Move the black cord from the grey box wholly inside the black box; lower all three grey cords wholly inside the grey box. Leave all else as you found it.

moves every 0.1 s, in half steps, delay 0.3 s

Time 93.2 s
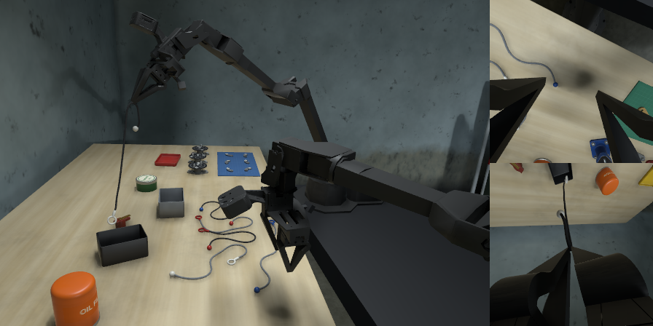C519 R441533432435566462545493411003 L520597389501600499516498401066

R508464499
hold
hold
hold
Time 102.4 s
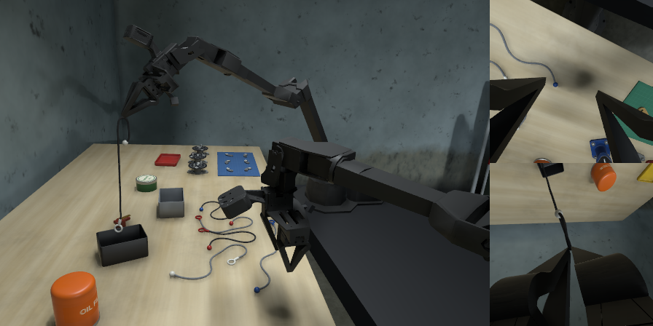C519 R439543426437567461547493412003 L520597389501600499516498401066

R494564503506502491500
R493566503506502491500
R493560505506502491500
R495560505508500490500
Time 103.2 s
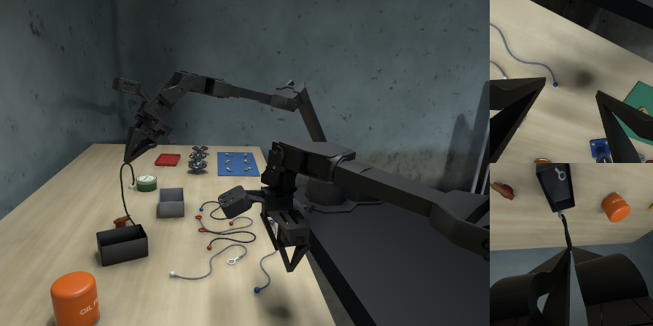C519 R439567426447578468546495411003 L520597389501600499516498401066

R492616500514500479500
R491616498513500481500
R489612496513500481500
R489604496513500483500
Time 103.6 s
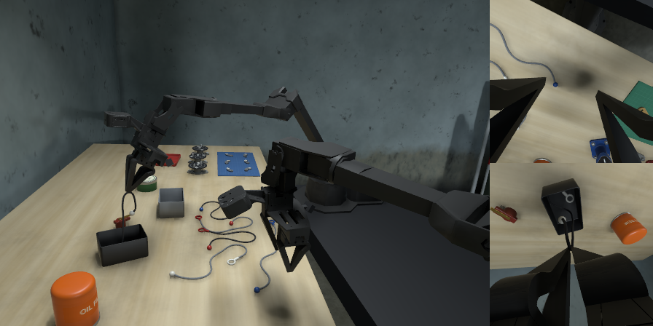C519 R438587426457587475545497411003 L520597389501600499516498401066

R491580496510500486500
R493552497506500491500
R493520497
hold
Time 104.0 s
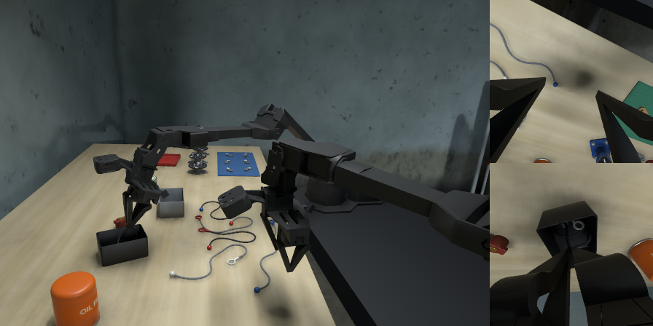C519 R438608426469593483545499411003 L520597389501600499516498401066

hold
hold
hold
hold
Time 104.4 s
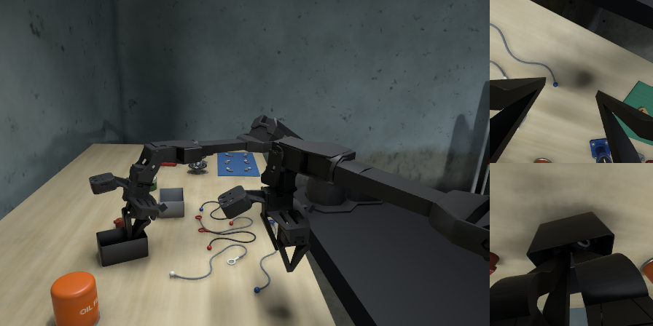C519 R438613426471595486545500411003 L520597389501600499516498401066

hold
R493478497496500503512
R493474497
R495448495495500507500
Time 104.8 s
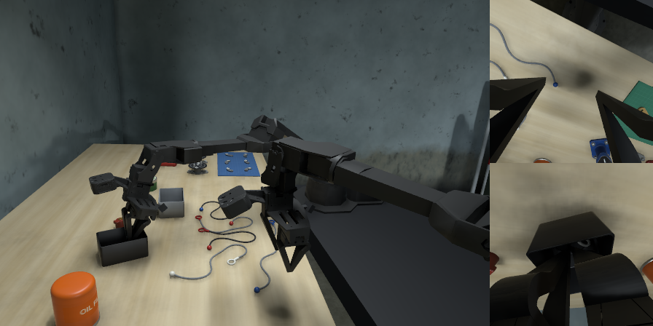C519 R438613426471595485545500411003 L520597389501600499516498401066

R494416491492498512500
R498386488490498514500
R499360486489498516500
R501362484487498517500
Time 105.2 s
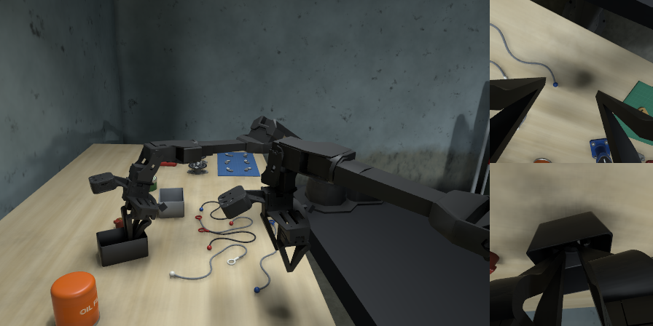C519 R438613426472595486545500411015 L520597389501600499516498401066

hold
hold
hold
hold
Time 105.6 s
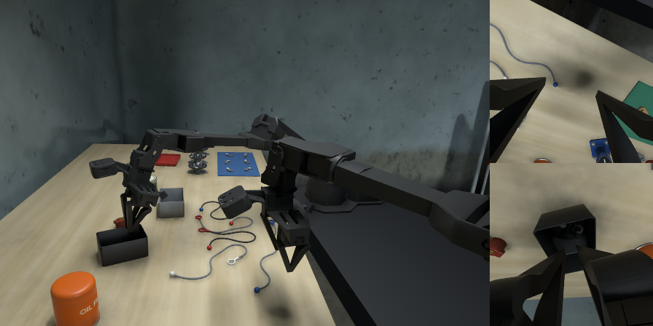C519 R438603425470594484546499411015 L520597389501600499516498401066

hold
hold
hold
hold
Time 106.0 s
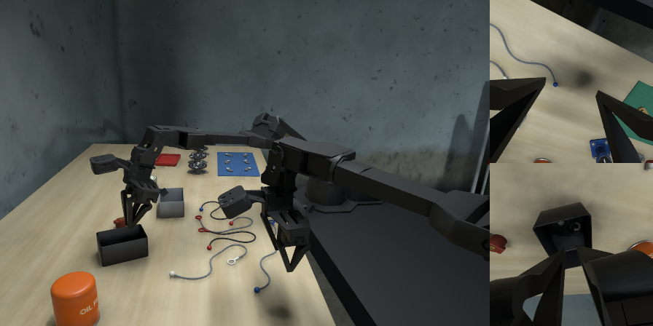C519 R438602424469594483546499411015 L520597389501600499516498401066

hold
hold
hold
R499434492492502510507 L498474498
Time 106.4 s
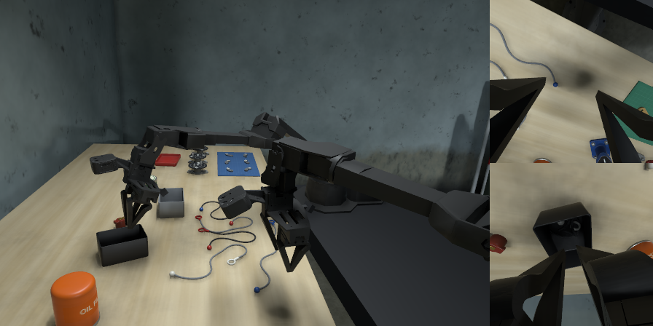C519 R438602424469594483546499411015 L520597389501600499516498401066

R513430483489514504500 L500460480505502507500
R531428472483530497500 L504444455505504507500
R561430454482542491500 L507424417508504511500
R588436439481546487500 L509414386508504511500
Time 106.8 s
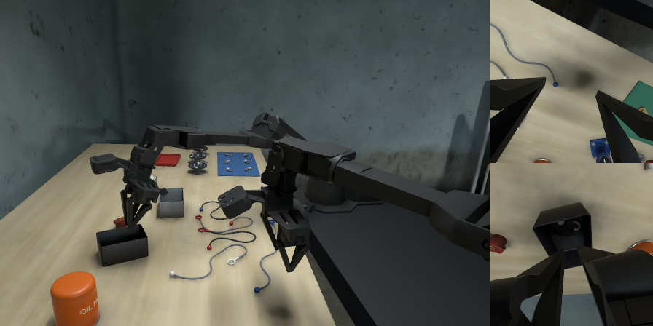C519 R439602424469594483544498410022 L521598388502600498516498401066

R607442429483546485500 L513418363
R612452426484544483500 L517426354503500507500
R606462427487544484500 L522430355
R596474435487546484500 L524432357
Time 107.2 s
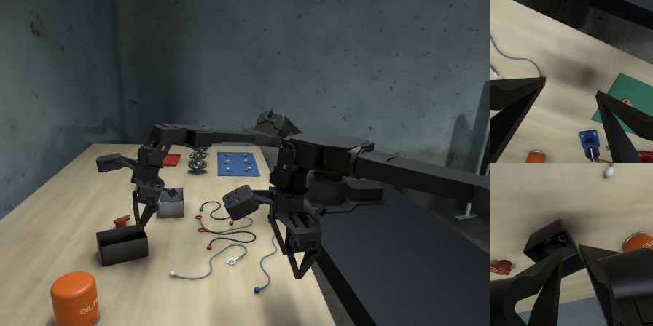C519 R450600417475596485516489402022 L523591373500600499512499401066

R579488446490546488500 L525436363503496506500
R561500458492542489500 L523440372
R538492473493530493500 L519450397503494506500
R515484485 L516458424
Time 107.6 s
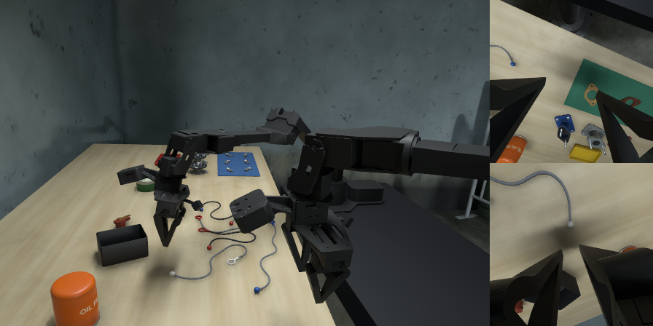C519 R466604406483598487487485402022 L526583350500600499512499401066

R503484495496506501500 L512468455
hold
hold
hold
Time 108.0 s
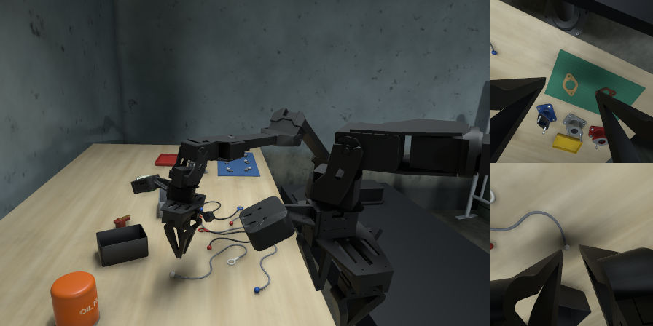C519 R471605403484598487474484405022 L529579336499600499515499401066

R496506499502510498500
R494530499505518493500
R492554500506524491500
R490556500503524493500
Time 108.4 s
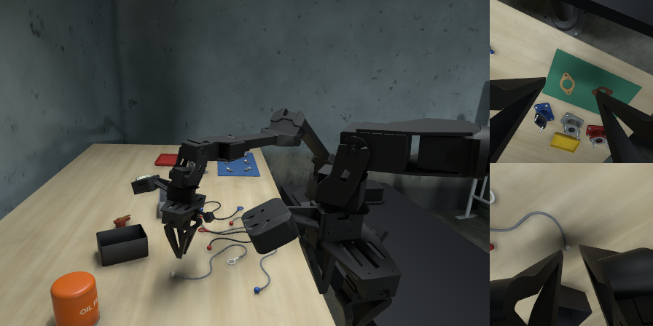C519 R471606403485598488473484405022 L529579335500600499515499401066

R489544498502518498500
R489526496
R489508496
R491498498496502503478
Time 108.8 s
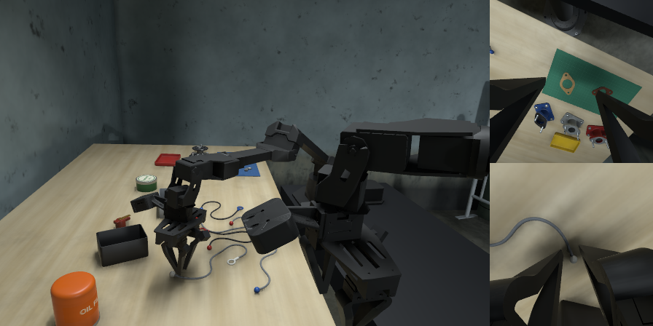C519 R471617403490599494460491409022 L529579335500600499515499401066

R493498497
R494500499
R496498499
hold
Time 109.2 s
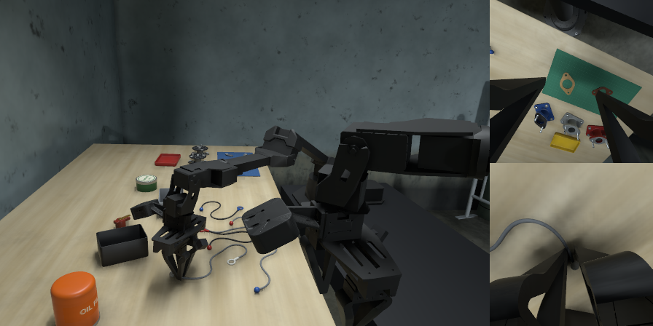C519 R470619403490599494459490409002 L529579335500600499515499401066

hold
hold
hold
R498460498496504503507
R502422500493504505500
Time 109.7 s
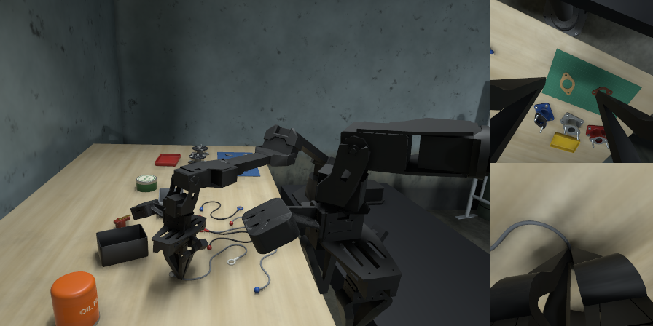C519 R470619403490599494459490409002 L529579335500600499515499401066

R515380505489504508500
R529338511484502513500
R541312513481500516500
R554314516480498514500
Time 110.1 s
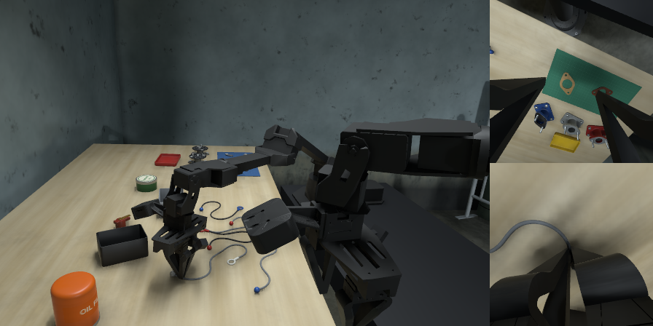C519 R471617404490599495457491410003 L529579335500600499515499401066

R561324523484498511500
R564332529486500511500
R561334533486500511500
R558336538486500511500
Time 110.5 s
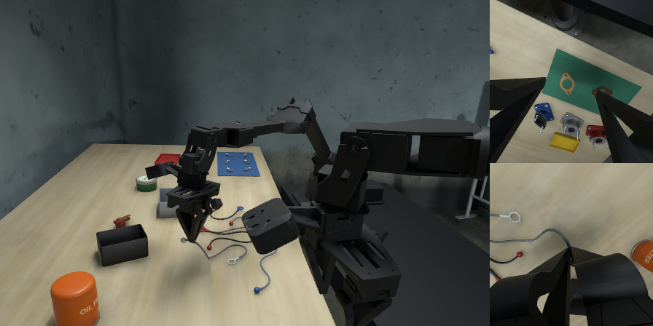C519 R479594408486598488458483411003 L529579335500600499515499401066

R549334542486502511500
R538332550484506511500
R526332560484510511500
R515330568482512512500
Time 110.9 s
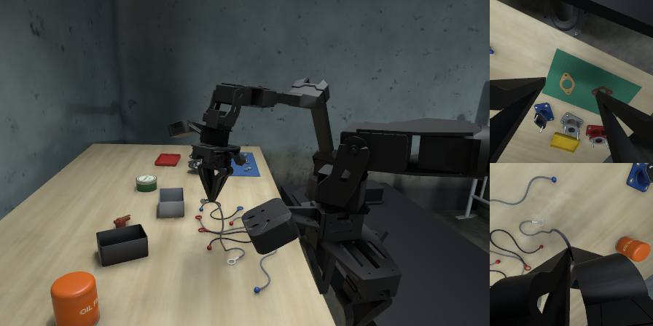C519 R487573412482597484458478412003 L529579335500600499515499401066

R503334579482516514500
R494346585482518514500
R490364577484518511500
R490382567484516511500
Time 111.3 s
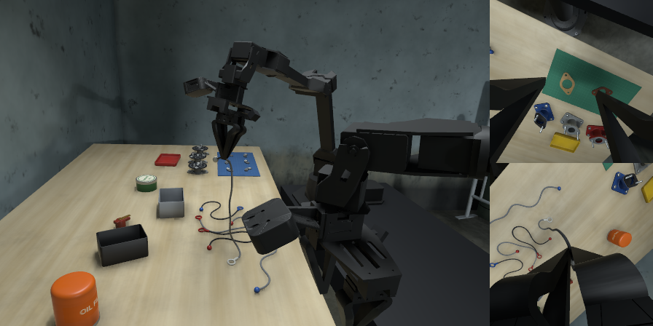C519 R491553421478596480454472416003 L529579335500600499515499401066

R487400559484516511500
R481414559484518513500
R462428578484524513500
R442442601486532513500
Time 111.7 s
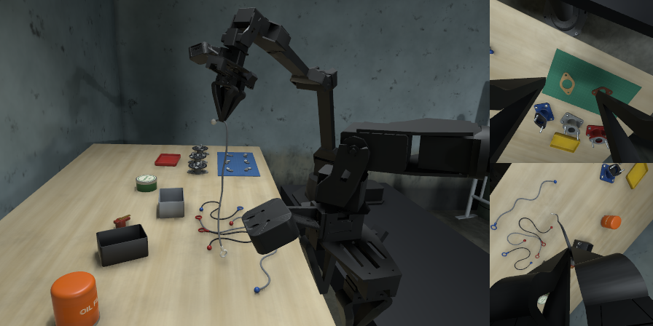C519 R488539431473594478447467422003 L529579335500600499515499401066

R427454618486538513500
R419466621488540512500
R419468619488538512500
R418464615490538512500
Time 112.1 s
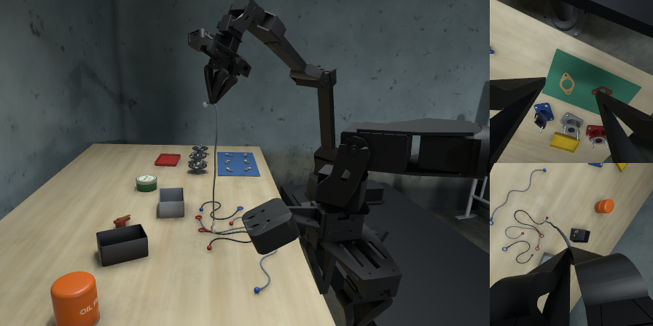C519 R479533444466591478437460433003 L529579335500600499515499401066

R418456613490538512500
R418450607490536512500
R426460595492532512500
R441464584492526512500
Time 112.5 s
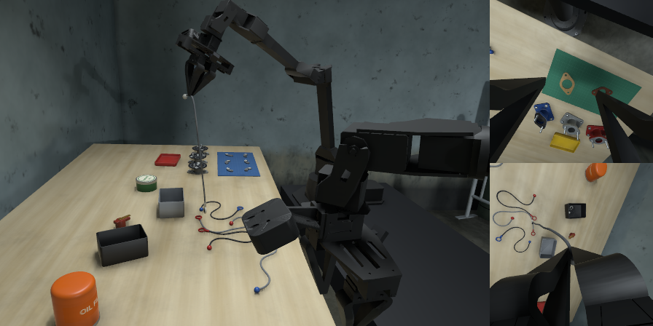C519 R465530462458589482426455450003 L529579335500600499515499401066

R449466585492526512500
R453470586494526511500
R464476570496520509500
hold
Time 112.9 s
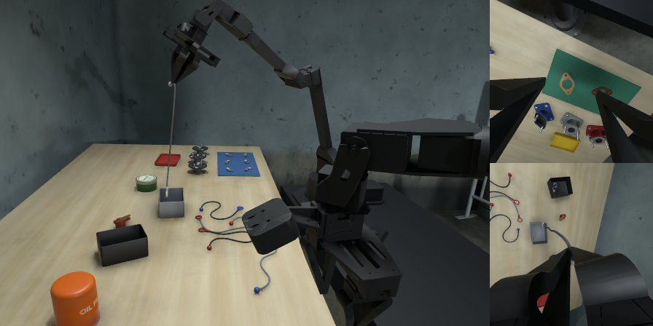C519 R454527477451586487421450464003 L529579335500600499515499401066

hold
hold
hold
hold
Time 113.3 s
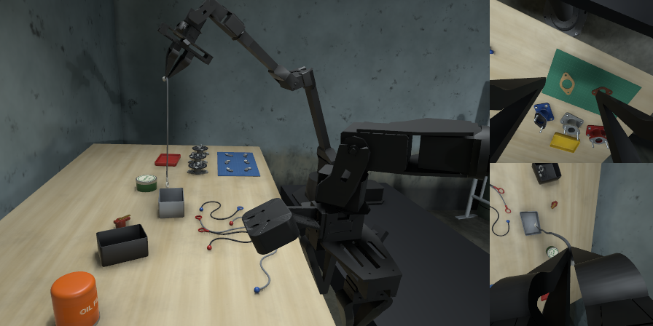C519 R449525486448585490420448472003 L529579335500600499515499401066

hold
hold
hold
hold
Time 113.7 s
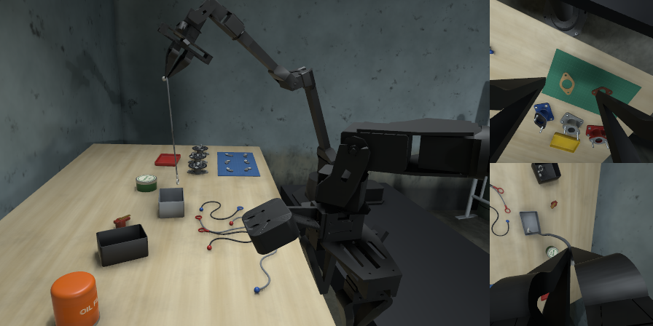C519 R449525486448585490420448472003 L529579335500600499515499401066

hold
hold
hold
hold
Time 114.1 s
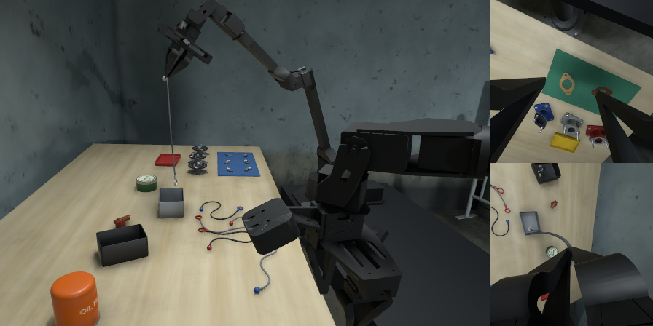C519 R449525486448585490420448472003 L529579335500600499515499401066

R496518499500500500500
R489548498501500496500
R494564501500500492500
R509552504501500494500
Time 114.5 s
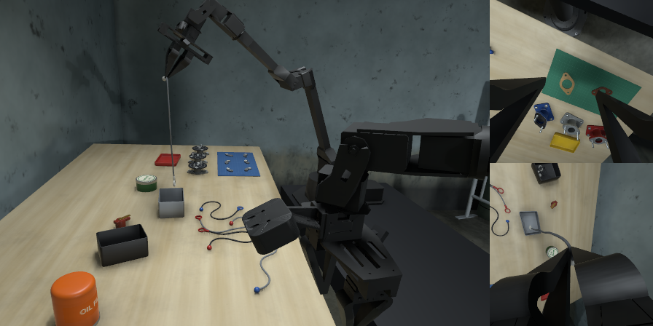C519 R449527486449585490419448471003 L529579335500600499515499401066

R520538508500500498500
R524532510500502500500
R522530508500502500500
R518528509500502498500
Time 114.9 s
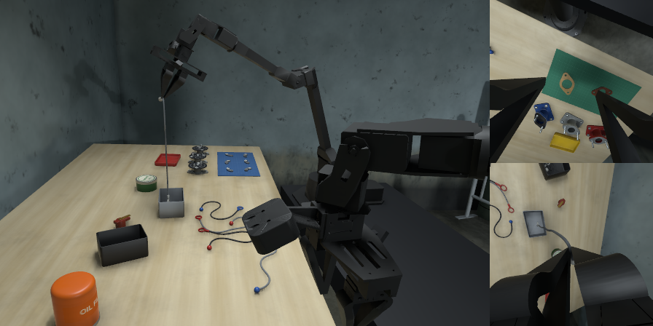C519 R447542485456590492415456470003 L529579335500600499515499401066

R512530508502500498500
R507534507501500496500
R503538506501500496500
R501546504501500494500
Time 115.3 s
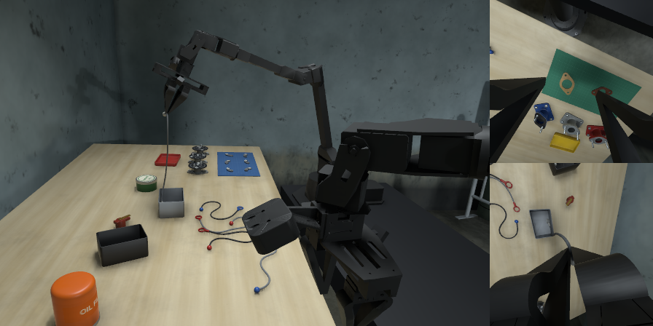C519 R449552486461592493413461470003 L529579335500600499515499401066

R498558502501500494500
R496572501502500491500
R494592501504500487500
R494606501503500485500
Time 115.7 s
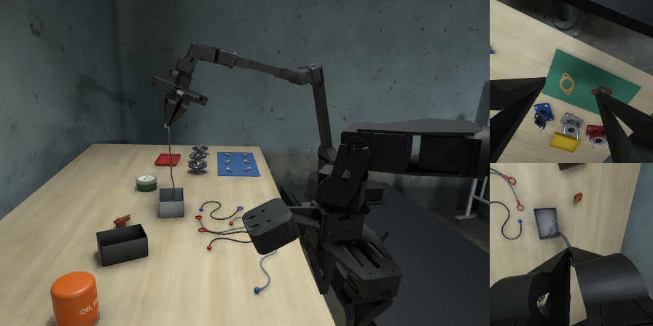C519 R449560486465594494411465470003 L529579335500600499515499401066

R494618501505500483500
R496626501505500481500
R496632503505500481500
R496632503505500481500
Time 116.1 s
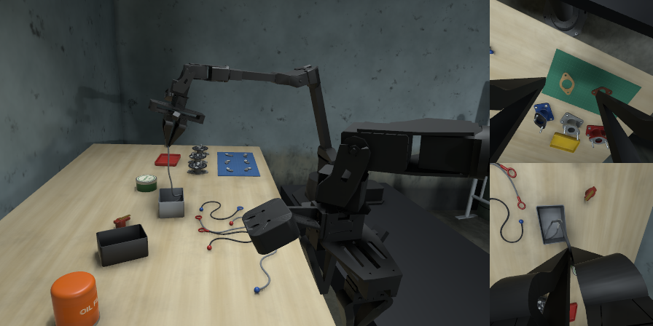C519 R449577486474596496409474469003 L529579335500600499515499401066

R498624502505500483500
R498610502505500485500
R500586500504500487500
R502560500
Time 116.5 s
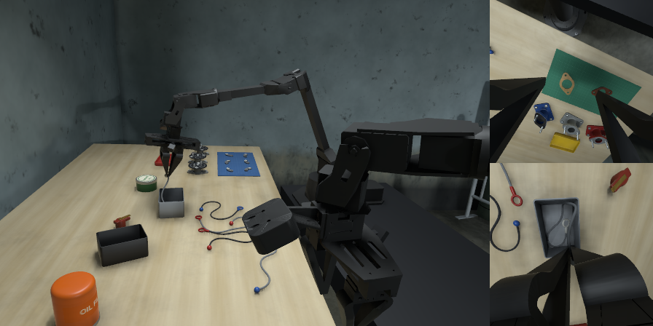C519 R448600486485599499406486468003 L529579335500600499515499401066

R502534500501502496500
hold
hold
hold
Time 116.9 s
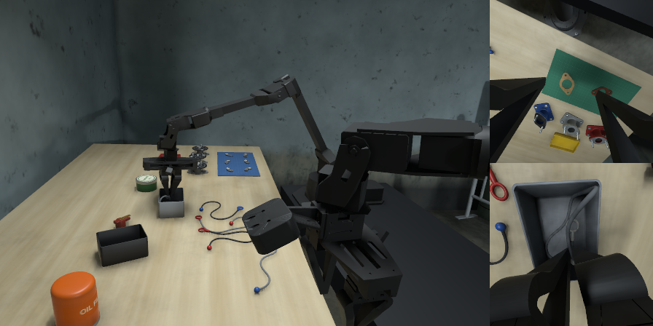C519 R449612486492600501406493468003 L529579335500600499515499401066

hold
hold
R498492498500500502510
R500492498
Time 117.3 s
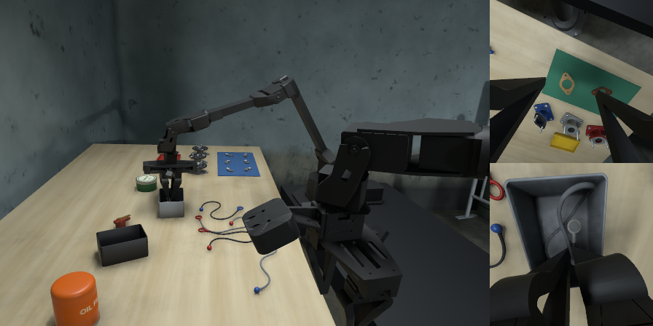C519 R449613486493600501405493468003 L529579335500600499515499401066

hold
hold
R500474498499498504500
R497444496498498509500
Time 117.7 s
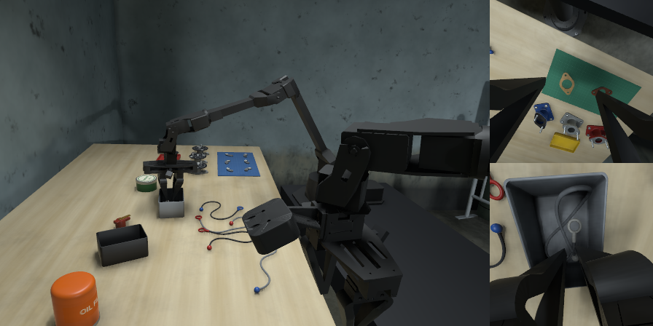C519 R449613486493600501405494469013 L529579335500600499515499401066

R495412495496498513500
R493380493495500517500
R491376494494500520500
R491402494
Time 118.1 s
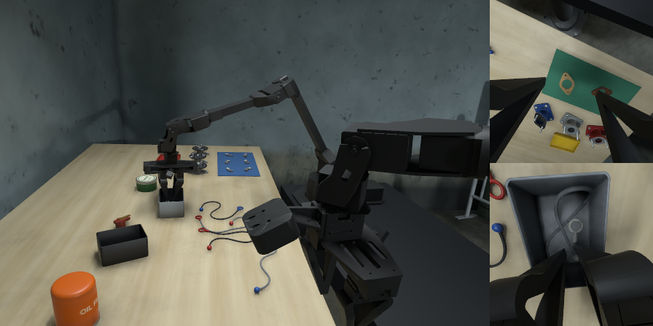C519 R450612486493600502405494468013 L529579335500600499515499401066

hold
R491450494
hold
hold
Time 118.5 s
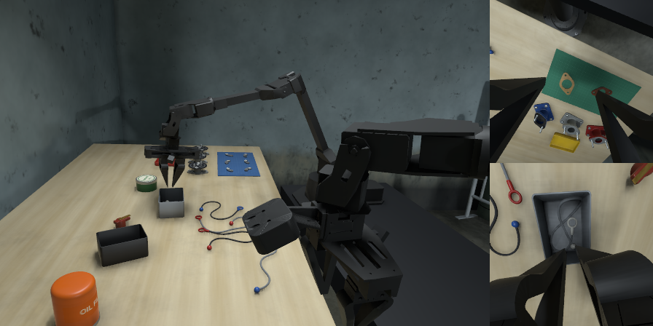C519 R450602486489599500406490468013 L529579335500600499515499401066

R511456482498502509509
R530456466496506509500
R560458442496506509500
R583466421496504509500 L500482498
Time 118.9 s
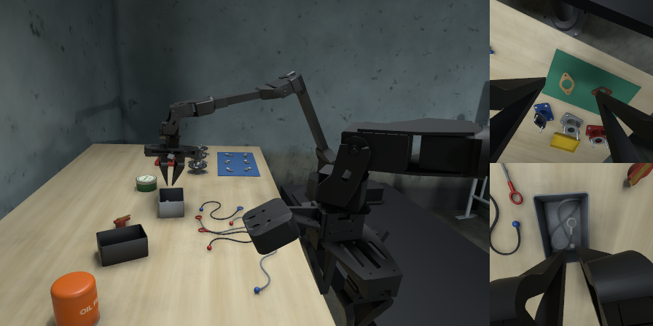C519 R449601486489599500406489469022 L529579335500600499515499401066

R595476409494500509500
R595488409
R581500424494500509500
R562506441493504507500
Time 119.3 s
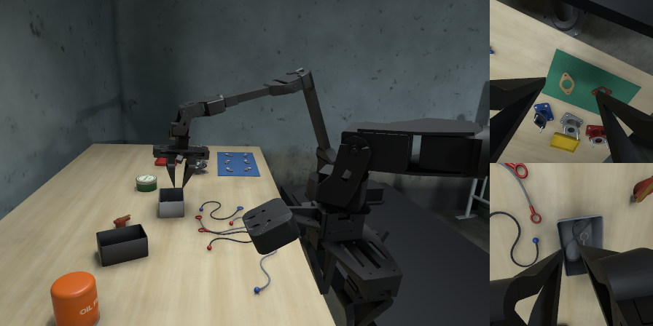C519 R461600476488599500404488473022 L529579335500600499515499401066

R536502465
R517492483
hold
hold
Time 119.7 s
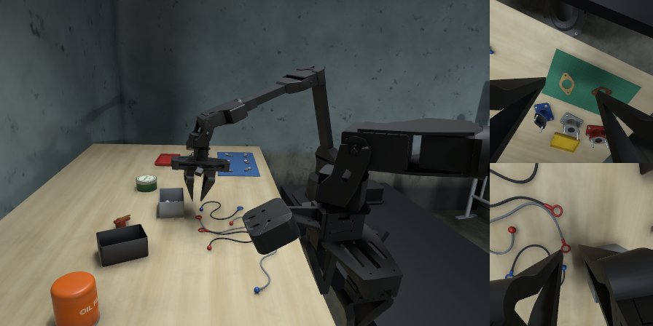C519 R473605465487599498404487475022 L529579335500600499515499401066

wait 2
R498502498500500502500
R498532500504498497500
R500560500505498493500
R500578502506498489500
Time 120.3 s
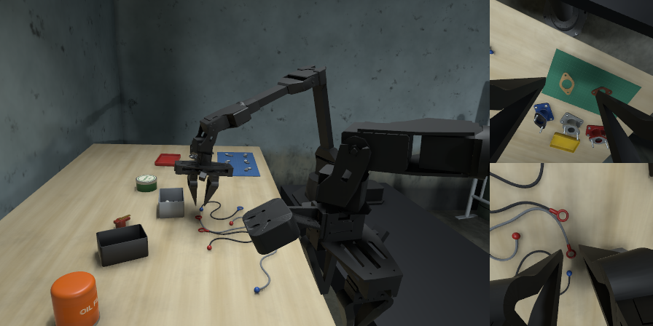C519 R474606464487599498404487475022 L529579335500600499515499401066

R500566500504498491500
R500546500
R498524498
hold
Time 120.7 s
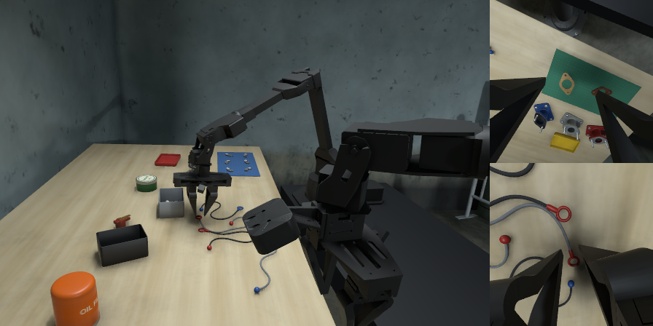C519 R474617465493600501404493474022 L529579335500600499515499401066

R500506498500500500478
R500508498
hold
hold
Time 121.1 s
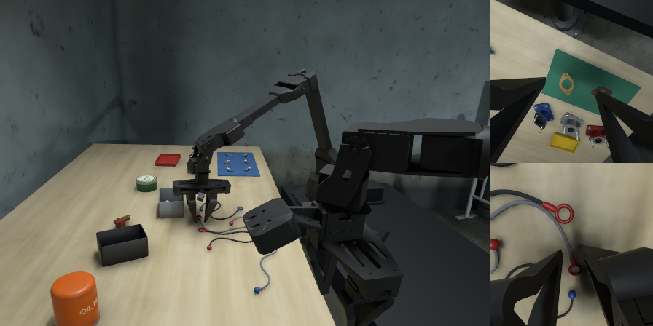C519 R474619465494600502404495474012 L529579335500600499515499401066

hold
hold
R493472497496500509507
R494434499492500514500
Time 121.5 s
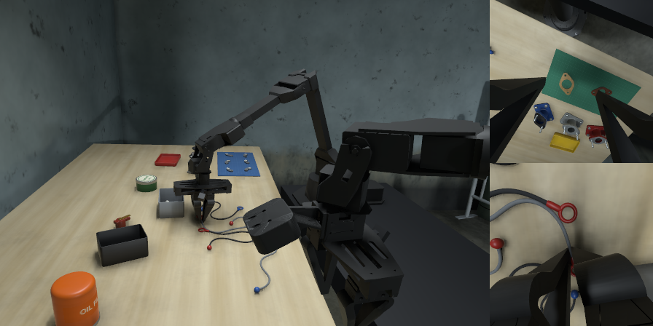C519 R475619465494600502404495474002 L529579335500600499515499401066

R502390500491500518500
R508348500488500521500
R519330503488498521500
R525326501488498521500
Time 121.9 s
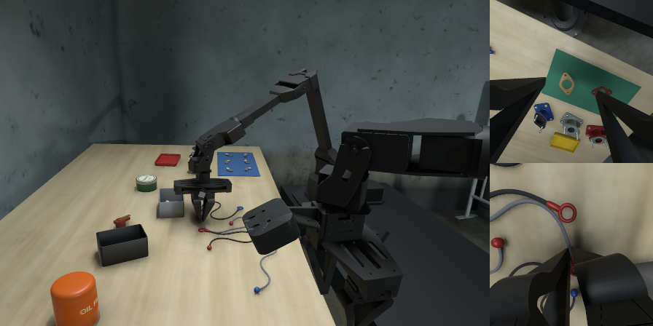C519 R475615465492600501404492474003 L529579335500600499515499401066

R529324503488498521500
R527320503488498523500
R526318507488498523500
R523318512488500521500
